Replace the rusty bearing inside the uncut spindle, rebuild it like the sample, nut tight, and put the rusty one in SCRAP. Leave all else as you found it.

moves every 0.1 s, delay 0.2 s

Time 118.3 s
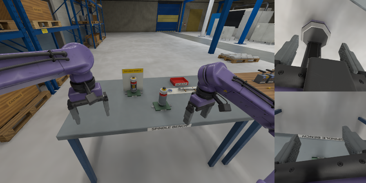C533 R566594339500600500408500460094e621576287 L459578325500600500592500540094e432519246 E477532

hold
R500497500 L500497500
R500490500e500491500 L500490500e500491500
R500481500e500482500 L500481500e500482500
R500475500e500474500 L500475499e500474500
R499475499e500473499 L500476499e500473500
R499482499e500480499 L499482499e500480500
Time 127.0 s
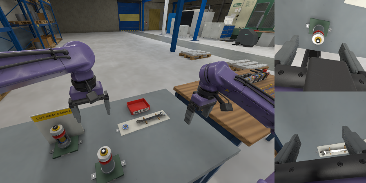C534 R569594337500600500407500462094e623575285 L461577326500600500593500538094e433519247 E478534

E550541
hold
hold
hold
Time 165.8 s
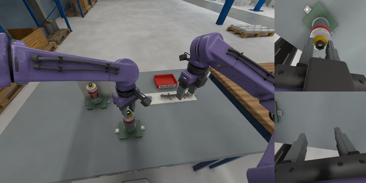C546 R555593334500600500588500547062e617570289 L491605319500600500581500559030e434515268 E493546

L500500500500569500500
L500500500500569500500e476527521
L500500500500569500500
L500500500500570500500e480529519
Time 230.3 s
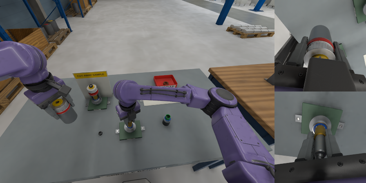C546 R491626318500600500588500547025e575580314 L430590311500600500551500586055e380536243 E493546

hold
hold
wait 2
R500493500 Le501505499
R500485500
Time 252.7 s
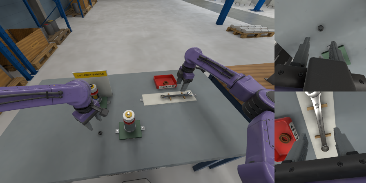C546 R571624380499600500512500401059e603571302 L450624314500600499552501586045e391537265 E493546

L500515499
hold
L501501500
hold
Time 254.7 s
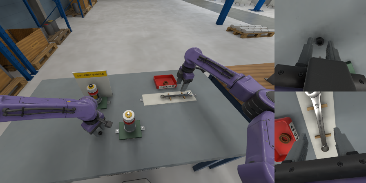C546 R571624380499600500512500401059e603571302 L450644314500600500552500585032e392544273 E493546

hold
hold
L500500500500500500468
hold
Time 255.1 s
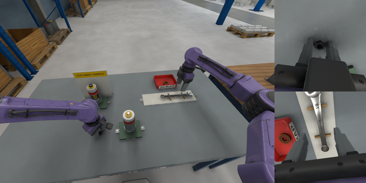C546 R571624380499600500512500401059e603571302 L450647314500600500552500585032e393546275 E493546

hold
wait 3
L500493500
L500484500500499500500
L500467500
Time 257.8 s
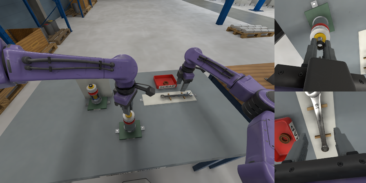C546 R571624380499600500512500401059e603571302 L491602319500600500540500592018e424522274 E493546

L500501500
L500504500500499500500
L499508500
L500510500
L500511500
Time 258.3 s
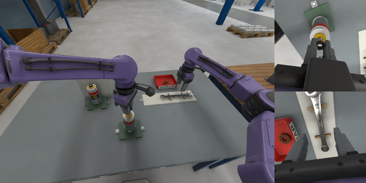C546 R571624380499600500512500401059e603571302 L491602319500600500539500592018e424522275 E493546

hold
hold
hold
L500501500500515500500
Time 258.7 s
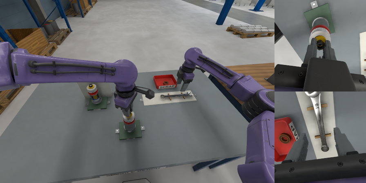C546 R571624380499600500512500401059e603571302 L491605319500600500539500592018e424523276 E493546

L500501500500531500500e490513510
L500501500500550500500
R500500500 L500501500500561500500e482526518
L500501500500567500500
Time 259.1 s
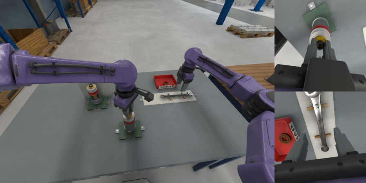C546 R571624380499600500512500401059e603571302 L491605319500600500557500582018e423524277 E493546

L500501500500569500500e483532519
L500501500500570500500
L500501500500570500500e487532516
L500501500500571500500
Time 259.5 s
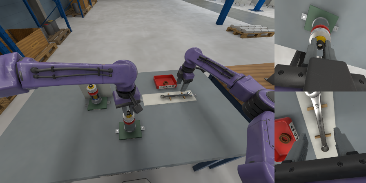C546 R571624380499600500512500401059e603571302 L491606319500600500598500520018e418533282 E493546

L500501500500570500500e490532514
L500501500500570500500
L499501500500570500500e493533512
L499501500500570500500
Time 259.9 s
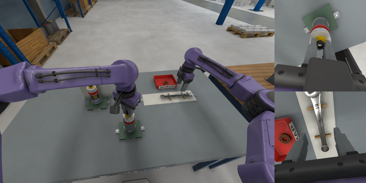C546 R571624380499600500512501401059e603571302 L491606319500600500581500441018e414543287 E493546

L499501500500570500500e496533510
L499501500500570500500
L499501500500570500500e499533509
L499501500500570500500
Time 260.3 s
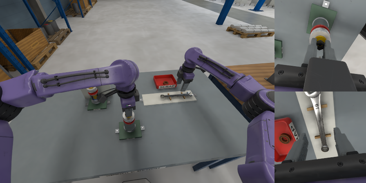C546 R571624380499600500512500401059e603571302 L491605319500600500512500401018e412553291 E493546

L499501501500569500500e503534508
L499501501500569500500
L499501501500569500500e505534506
L499501501500570500500
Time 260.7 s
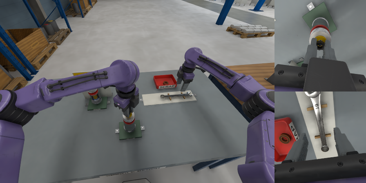C546 R571624380499600500512501401059e603571302 L491606319500600500435500424018e412563294 E493546

L499501501500570500500e508532504
L499501501500570500500
L500501501500570500500e506515502
L500501501500570500500e503505501
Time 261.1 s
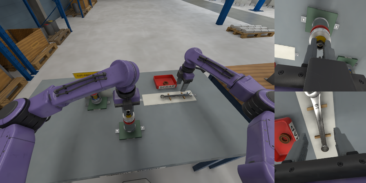C546 R571624380499600500512501401059e603571302 L491606319500600500400500495018e413574295 E493546

L500501501500570500500e500501500
L500501501500570500500e500500500
L500501501500570500500e500501500
L500501501500570500500e500500500
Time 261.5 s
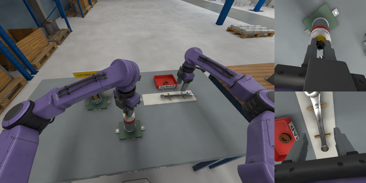C546 R571624380499600500512501401059e603571302 L491606319500600500428500570018e415578296 E493546

L500501501500568500500
L500501501500562500500
L500501501500552500500
L500501500500533500500
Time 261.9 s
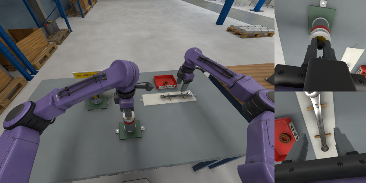C546 R571624380499600500512501401059e603571302 L491606319500600500501500600018e415579296 E493546

L500501500500516500512
hold
L500501500500501500500
hold
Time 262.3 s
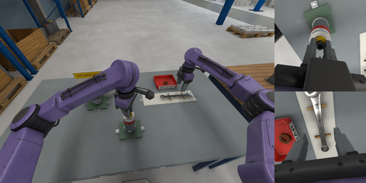C546 R571625380499600500512500401059e603571302 L491606319500600500539500592030e416583296 E493546

L500500500500498500500
L500500500500485500500
L500500500500469500500
L500499500500451500500
L500499500500440500500e492475499
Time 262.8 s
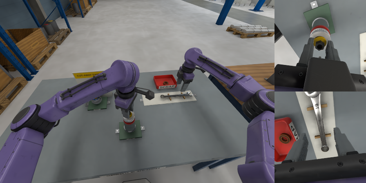C546 R571624380499600500512500401059e603571302 L491606319500600500535500594030e416583296 E493546

L500499500500433500500
L500500500500431500500
L500499500500430500500e493468495
L500500500500431500500
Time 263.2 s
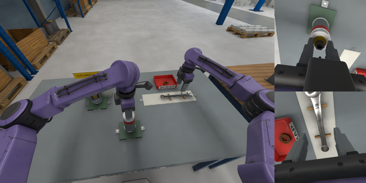C546 R571625380499600500512500401059e603571302 L491607319500600500473500596030e414575295 E493546

L500499500500431500500e496472494
L499499500500431500500
L499499500500430500500e499472493
L500500499500430500500
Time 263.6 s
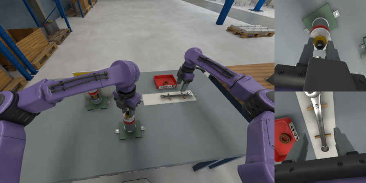C546 R571624380499600500512500401059e603571302 L491606319500600500411500546030e412563294 E493546

L500500499500430500500e502472492
L500500500500431500500
L500500500500431500500e504471490
L500499500500431500500
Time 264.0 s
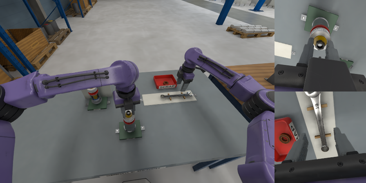C546 R571624380499600500512500401059e603571302 L491606319500600500406500466030e412553291 E493546

L500499500500430500500e507472489
L500499500500430501500
L500500500500430500500e510473487
L500500500500431500500
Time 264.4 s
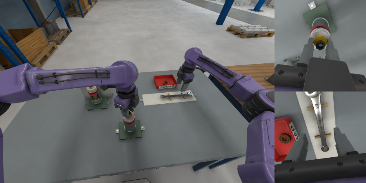C546 R571624380499600500512500401059e603571302 L491606319500600500460500408030e414543287 E493546

L500500500500431500500e512472485
L500499499500431500500
L500499500500430500500e517473483
L500500500500430500500
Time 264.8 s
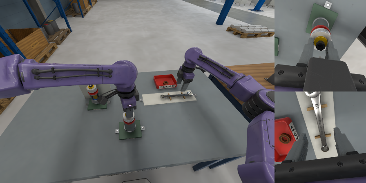C546 R571624380499600500512500401059e603571302 L491606319500600500540500408030e418533282 E493546

L500500500500430500500e521475481
L499499500500431500500
L499499500500431500500e524477480
L500499500500431500500
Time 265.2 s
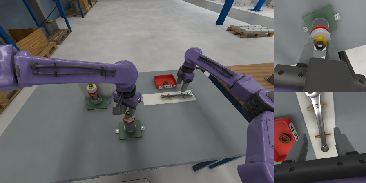C546 R571624380499600500512500401059e603571302 L491606319500600500595500468030e424524276 E493546

L500500500500430500500e528481479
L500500500500431500500
L500500500500438500500
L500500500500449500500e524489484
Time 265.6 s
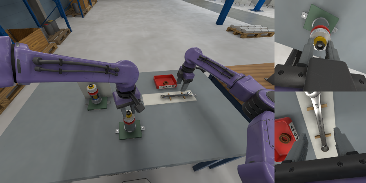C546 R571624380499600500512500401059e603571302 L491606319500600500588500547030e433516269 E493546

L500500500501467500500
hold
hold
hold
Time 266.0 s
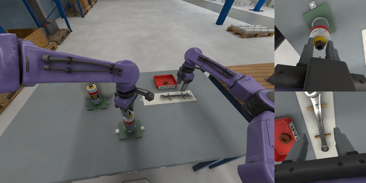C546 R571624380499600500512500401059e603571302 L491606319500600500542500591030e442512263 E493546

hold
L500499499500501500470
hold
hold
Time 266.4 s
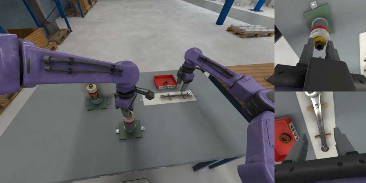C546 R571624380499600500512500401059e603571302 L491606319500600501539500592030e443512263 E493546

hold
L500500500500508500500
L500500500500522500500
L500500500500540500500e479509514
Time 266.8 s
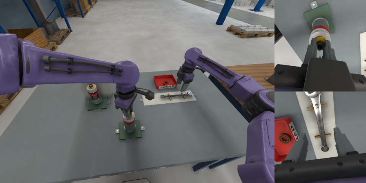C546 R571624380499600500512500401059e603571302 L491606319500600500539500592018e442512263 E493546

L500500500500555500500
L500500500500564500500
L500500500500568500500e469520523
L500500500499569500500
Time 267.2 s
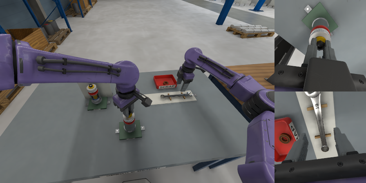C546 R571624380499600500512500401059e603571302 L491606319500600500577500564018e437514266 E493546

L500500500499569500500
L500500500500569500500e475525522
L500500500500570500500
L500500500500570500500e478529521
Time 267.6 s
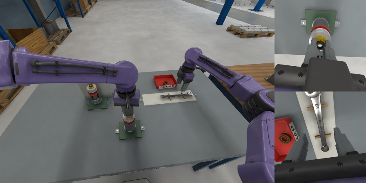C546 R571624380499600500512500401059e603571302 L491606319500600500599500488018e427521274 E493546

L499500500500570500500
L499500500500569500500e483530518
L499500500500569500500
L499500500500569500500e487531516
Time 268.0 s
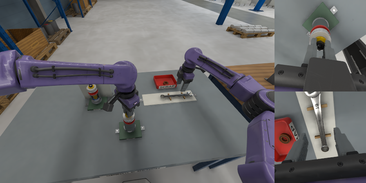C546 R571624380499600500512500401059e603571302 L491606319500600500559500419018e419530280 E493546

L499500500500570500500
L499500500500570500500e491531514
L499500500500570500500
L499500501500569500500e494531512
